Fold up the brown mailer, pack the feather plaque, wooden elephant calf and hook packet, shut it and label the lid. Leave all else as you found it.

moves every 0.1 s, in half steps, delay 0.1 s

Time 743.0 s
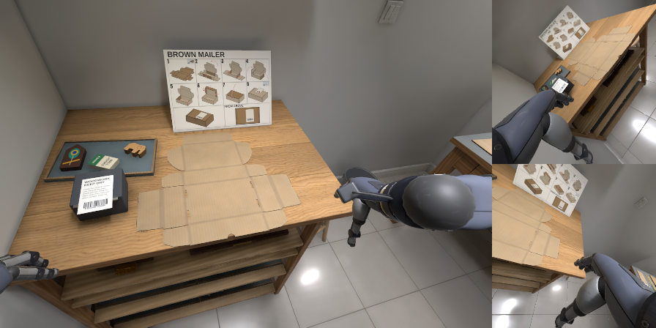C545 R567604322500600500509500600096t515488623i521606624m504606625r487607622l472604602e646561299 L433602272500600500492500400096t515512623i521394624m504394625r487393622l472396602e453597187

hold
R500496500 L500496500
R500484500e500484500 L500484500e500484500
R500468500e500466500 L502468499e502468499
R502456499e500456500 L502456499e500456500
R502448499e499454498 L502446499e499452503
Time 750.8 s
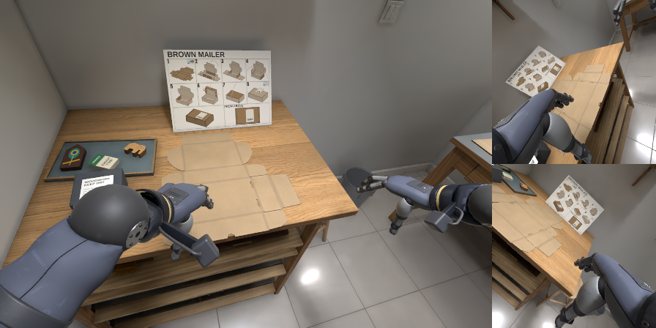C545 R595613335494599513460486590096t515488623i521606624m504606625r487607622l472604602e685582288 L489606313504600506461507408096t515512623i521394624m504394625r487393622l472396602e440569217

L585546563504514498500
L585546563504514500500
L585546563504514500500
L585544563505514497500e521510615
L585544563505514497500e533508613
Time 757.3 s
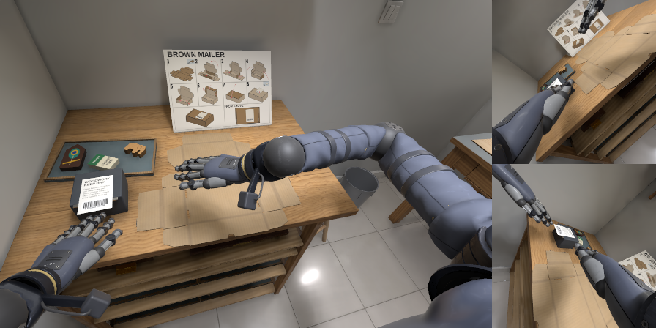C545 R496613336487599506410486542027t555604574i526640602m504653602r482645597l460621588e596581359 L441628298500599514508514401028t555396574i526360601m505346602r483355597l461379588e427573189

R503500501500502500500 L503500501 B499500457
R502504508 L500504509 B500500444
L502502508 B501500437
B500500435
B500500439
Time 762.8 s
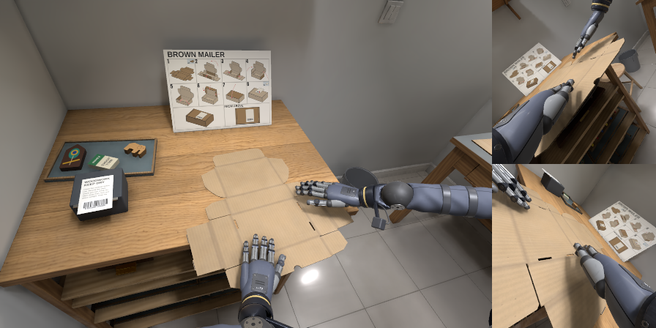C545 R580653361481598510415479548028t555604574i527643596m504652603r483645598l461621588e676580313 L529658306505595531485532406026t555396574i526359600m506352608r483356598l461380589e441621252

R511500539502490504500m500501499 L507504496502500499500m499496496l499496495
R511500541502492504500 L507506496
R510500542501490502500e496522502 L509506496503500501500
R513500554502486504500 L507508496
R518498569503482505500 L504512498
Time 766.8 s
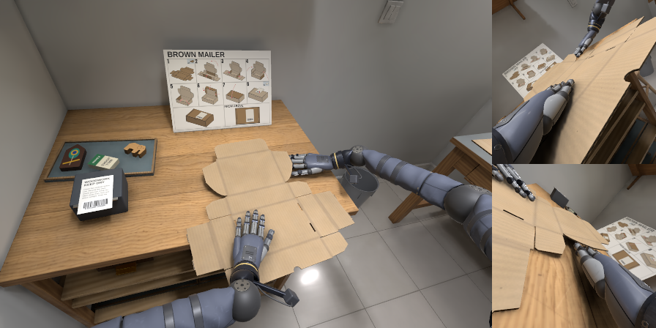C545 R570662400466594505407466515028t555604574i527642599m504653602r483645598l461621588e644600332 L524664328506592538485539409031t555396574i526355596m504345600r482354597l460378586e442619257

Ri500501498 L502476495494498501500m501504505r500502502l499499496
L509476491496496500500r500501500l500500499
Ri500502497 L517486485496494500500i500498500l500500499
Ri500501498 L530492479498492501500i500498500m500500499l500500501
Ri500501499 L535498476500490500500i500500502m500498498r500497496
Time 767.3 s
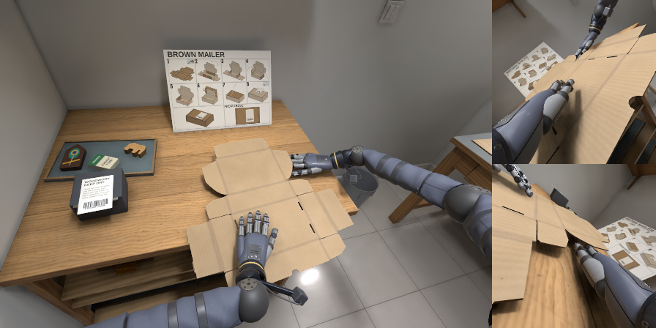C545 R570662400466594505407466515029t555604574i527643596m504653602r483645598l461621588e644600332 L527660325504593536489536407029t555396574i527355594m505349605r482359602l460377584e445621259

Ri500500501 L526508480500492500500i500502503e529524508
L515516490
L507528496
L501534497
L499526498497500499500m499501500r500499498
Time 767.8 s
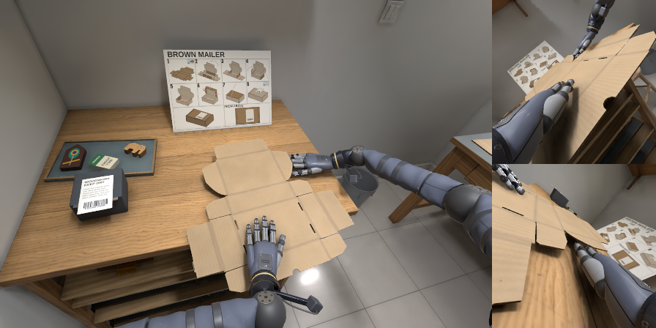C545 R570662400466594505407466515029t555604574i527643597m504653602r483645598l461621588e644600332 L532663323503593537493537408030t555396574i527357597m505345600r482355598l460377585e450626260

Lr501500499
R500500500 Lr501501501
Ri501501499 Li499502502m500502503r501500500
L497514499m500504506r501501501
R499500503500502500500i501501498 L489512505492504502500r501501500l500499499
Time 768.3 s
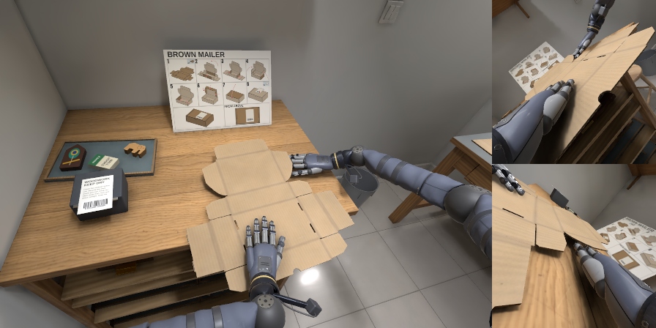C545 R570662400466594505407466515029t555604574i526643597m504653602r483645598l461621588e644600332 L532665323503592539493539408032t555396574i527355595m504344598r482353595l460377585e450627258

R496500504500504500500i501501498 L478512511491506500500i500503504r501502501
R495500507500508500500 L470512517491508500500m499506506r500502500l500501500
R495500507500508500500 L466512521491508500500r499501499l500501501
R496500506500508500500 L466512521493508499500i498504504m498506506r499500498
R496500504500506500500i500500499 L470510517493506499500r499499497
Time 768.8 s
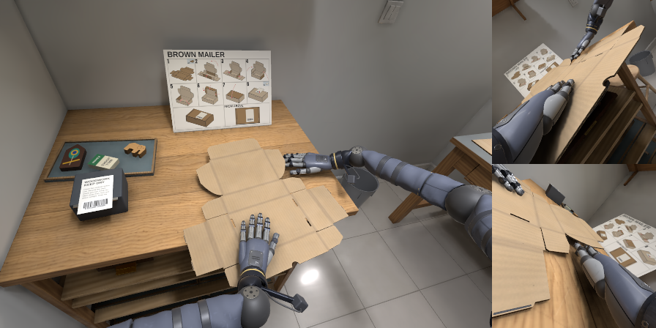C545 R569662401467594507408466520029t555604574i527643597m504653602r483645598l461621588e645600332 L526665326505592539487539409031t555396574i528355595m505345599r483354595l460377585e445622257

L482510509i498505505r499499497
Ri501500500 Lm498505506r500501502
R500500500501500502500i501501500 L494510501i497504505r500502505
Lm498506507
Li497505506
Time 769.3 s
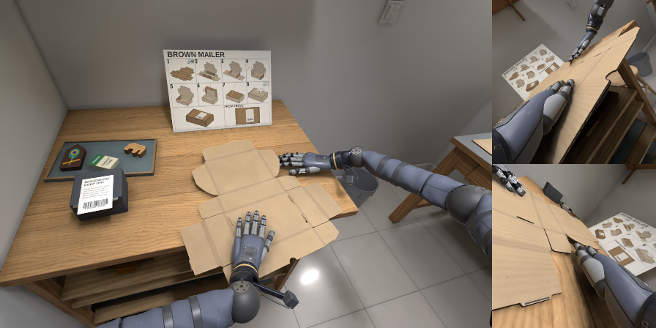C545 R569662402467594508409466522029t555604574i527642598m504653602r483645598l461621588e645600332 L524665328506592538484539409031t555396574i528355595m505345600r482354595l460377585e442619256

Ri500502498 L494514501i497505506m498507508e499494512
L494518501i497505506r500502502e498494510
L490518503492502502500m498507508e496492504
Ri501502497 L487516504489506501500r500502503
L483516506489510501500m498508509r501502503
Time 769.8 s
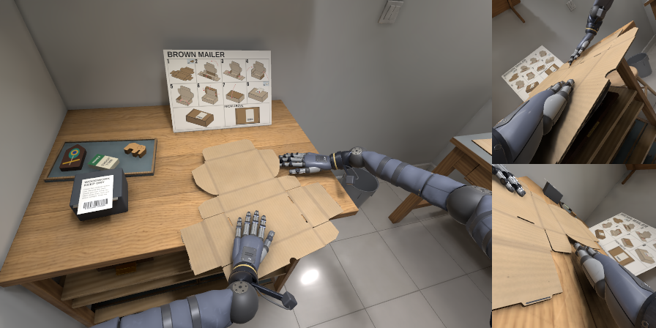C545 R569662402467594508409466522029t555604574i526643598m504653602r483645598l461621588e645600332 L524665328507592539482540410031t555396574i527355596m504345600r482354596l460377585e441618257

L481516507489512501500r501503503
L481518507489512501500m499508509r501503503
L481518507489514501500i497506506
L481516507489512501500
L485516505489508501500i497506506m500507508
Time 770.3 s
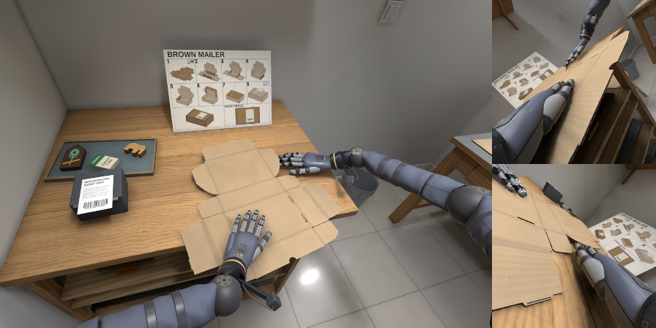C545 R569662402467594508409466522029t555604574i526643597m504653602r483645598l461621588e645600332 L521665329512591539470540414030t555396574i527356596m503346601r483355597l460377585e437613255

L488518504i497506506m500507507
Lm500506507
Lm500506506r499502503
Lm500508508
R497500504500498500500 L496516502487496502500i497506507m500509509
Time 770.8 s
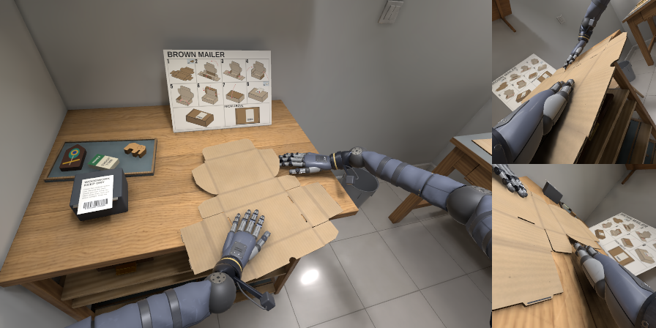C545 R569662402467594508409466522029t555604574i526643597m504653602r483645598l461621588e645600332 L520665330514591538468541415030t555396574i527356596m504346601r483354597l460377585e435611254

R490504512501486502500 L506516499487484502500m500508508r499501501
R480506519502476504500 L518516496488472504500m500508508r499502502
R470504511499482503500i502502498 L525516492489466501500r499501501
R464500500500492500500e470496512 L529516490489466501500r500502502e550546529
R462498492e487494506 L530514488490468503500i500506506
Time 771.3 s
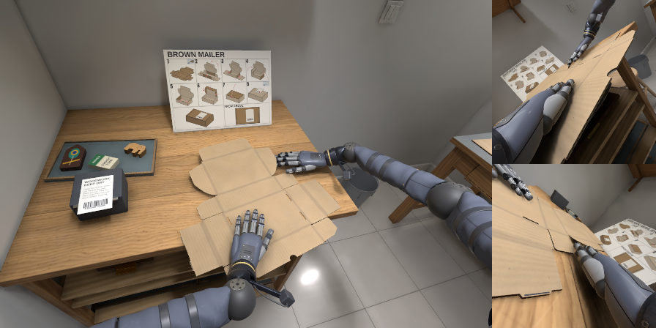C545 R563663404465594504407465510029t555604574i527644597m504653602r483645598l461621588e635602335 L525665329506592540489540409030t555396574i524357597m503346601r481354597l460377585e444621258

R464498491e491498504 L530512488490470503500
R475498494 L520512490489482501500m502509509r501503503
Li502505505
L503514496490500503500i503505505m503508508
Ri502502497 Li504504505m503508508
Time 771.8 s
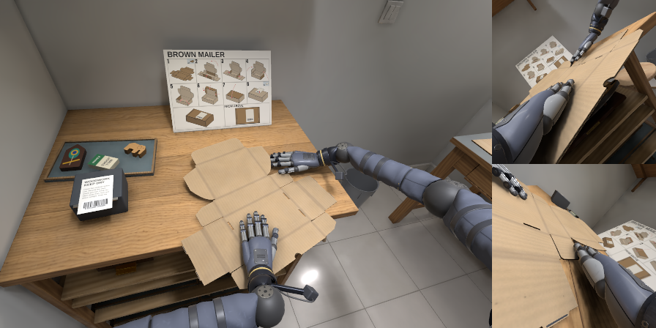C545 R558662402465594504407465510029t555604574i527643597m504653602r483645598l461621588e633601336 L528664328500592540502540408029t555396574i523358598m503347602r482355597l460377585e451627260

Li504504505m503508508r501502503
R500496500 Li505504504m503508508
R502478495498498501500 Lm504508509
R504458489496496500500 Li505504504r501502502
R505448487495496498500 Lr501501501
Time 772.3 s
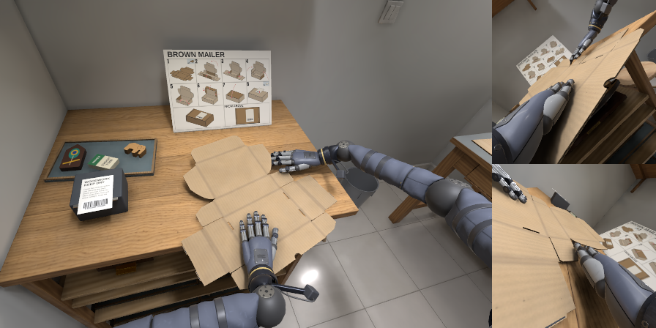C545 R558658401465594502407465510029t555604574i526643597m504653602r483645598l461621588e636599336 L528664328499592540503540408030t555396574i526357597m504346601r482355597l460377585e452627260

R506450486495494498500 Lm503509509r501502502
R510452484492492497500i503503496 Lr501503503
R514452482492490497500 Lr500504504
R515454481492490497500e519468502 L501520497i504504505m503511511
R514456480492490497500e517468503 Lr500505505
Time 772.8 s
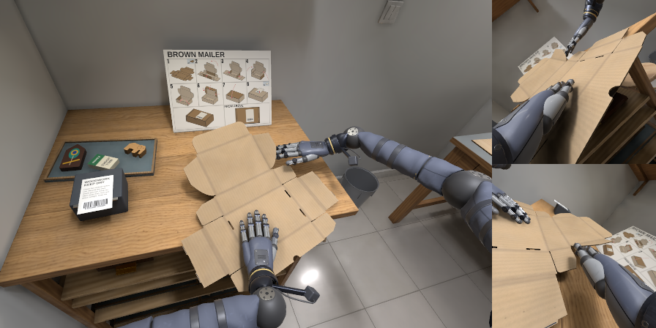C545 R561645396469595493405469506029t555604574i526643597m504653602r483645598l461621588e641591337 L528663327500591542503542409031t555396574i527356597m505344599r483354595l460377585e452627260

R514460480492490497500i504503496e517474498 Li504504504m503512512
R514466480493490499500e516482497 Li503508507m502512513
R516468479491490500500e514482497 Li502507506
R514472482493492499500i504503497e511486499 Li502504504m502513513r499504505
R497504504501498502500e495504503 Lm502513514
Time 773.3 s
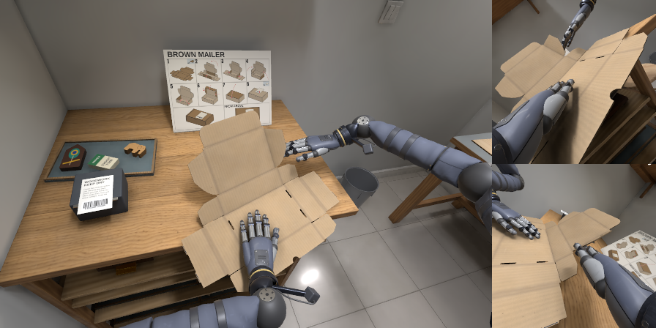C545 R566635390473595484404473501029t555604574i526642598m504653602r483645598l461621588e646585336 L529663328499591542503542409030t555396574i528357597m505345600r483354596l460377585e452627260

R483536529509506505500i505504496 Li502504504m502514514r499504505
R477554538513510505500i505505494 Li502504504r500506506
R479558539514512506500 Lm502513512r500505506
R486558536514512506500i504503496 Li501503503m502513512r500505505
R494554529516512505500 Li501503503r500504505
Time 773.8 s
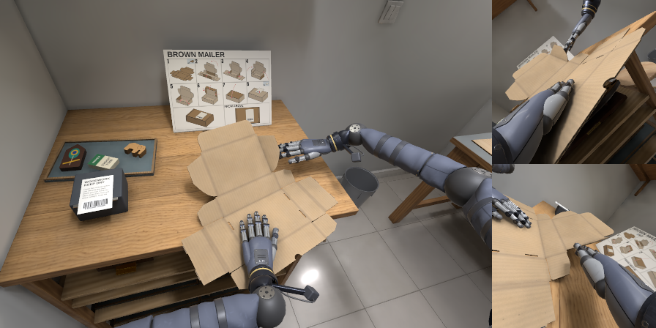C545 R561648399468595496405468507030t555604574i528645595m504653602r483645598l461621588e640593337 L528664328499591540502540409028t555396574i528358598m505348603r483356599l460377585e452627260

R506540522513510503500i503502497 Lm502511511r499503504
R522524514507508501500l500499500 Li501502502m502511510
R550508507504508498500i501502497e534494488 Lr499503503
R572498500500510496500e554482482 Lm502511510
R565494488499510494500i498499501l499504495 Li500502502m502510510
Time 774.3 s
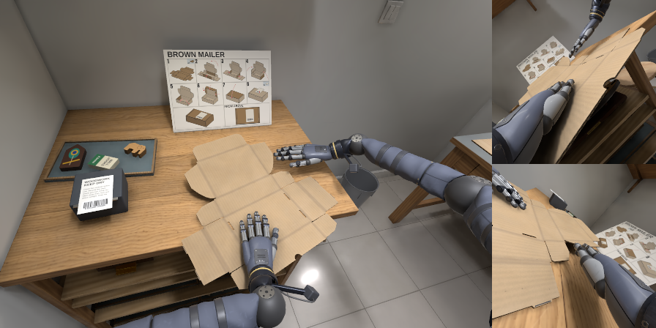C545 R569653402468595505406468513031t555604574i530647592m504653602r483645598l461619591e643595335 L528664328499592540502540408028t555396574i528358598m505348603r482356599l460377585e452627261

R546494471499508494500i497497504 Lr500503502
R537490444499510494500i497497504 Li501502502m502510510
R534488416498512492500
R535484400496512491500e584450443 Li501502503r500504504
R529484396496512491500 Lr500504505
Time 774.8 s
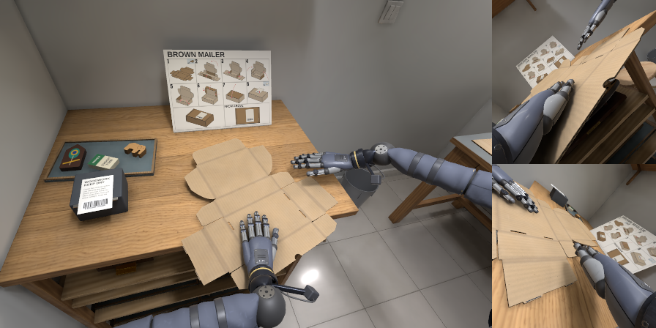C545 R583649384476597507406475524029t555604574i527644596m504653602r483645598l461621588e667585322 L528664328499592540502540408029t555396574i527357597m504347602r482356598l460377585e452627261

R514492411496512493500
R499500425496510493500 Lm503510510r500504504
R482508431496510493500 Li501502502r500502503
R467514429495512494500
R461516430496512496500 Lm503510509r500502503
